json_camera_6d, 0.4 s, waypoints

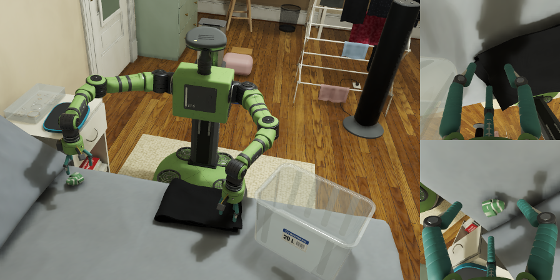R -574 113 1661, -6 81 58, -35 53 -77, 102. L 80 290 1535, -6 81 59, -100 -8 1, 59. Camera 1222, 6 -81 -58
{"right": {"position": [-0.574, 0.113, 1.661], "rotation": [0.934, 0.252, -0.255, -0.353, 0.529, -0.772], "gripper": 0.102}, "left": {"position": [0.080, 0.290, 1.535], "rotation": [-0.056, 0.587, -0.808, -0.997, -0.082, 0.009], "gripper": 0.059}}

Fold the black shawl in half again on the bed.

{"right": {"position": [-0.574, 0.113, 1.661], "rotation": [0.933, 0.252, -0.255, -0.354, 0.529, -0.771], "gripper": 0.102}, "left": {"position": [0.080, 0.304, 1.525], "rotation": [-0.176, 0.562, -0.808, -0.983, -0.151, 0.109], "gripper": 0.059}}
